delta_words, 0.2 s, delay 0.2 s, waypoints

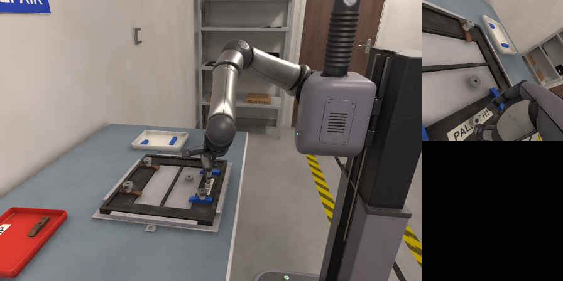R -10 413 706, 0 100 0, -22 0 98, 15, tips 13 20 104, 12 59 106, 5 37 62, -9 34 55. Base. Camera 458, 0 40 92, 100 0 0

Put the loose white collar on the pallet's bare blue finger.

R right 2 down 22 open 1t500500500i500500500m500500500r500500500 B500500500
